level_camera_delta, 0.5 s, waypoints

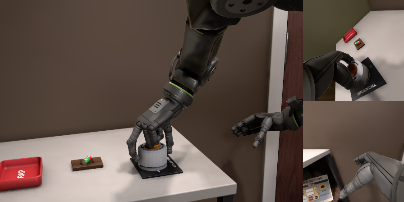R 251 378 1019, -77 60 -23, -37 -12 92, 81, tips 13 -10 103, 18 89 104, 3 90 105, -11 90 102, -24 88 86. L -4 313 763, 1 100 0, 93 -1 38, 62, tips 13 -2 105, 21 -77 106, 5 -77 105, -9 -36 47, -18 -35 43. Base. Camera 1207, 0 26 97, 100 2 0

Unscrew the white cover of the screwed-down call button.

R500500499500500500500 L501501499501623500509t500505500i499496500m500496500r500502507l500502506 B500500500
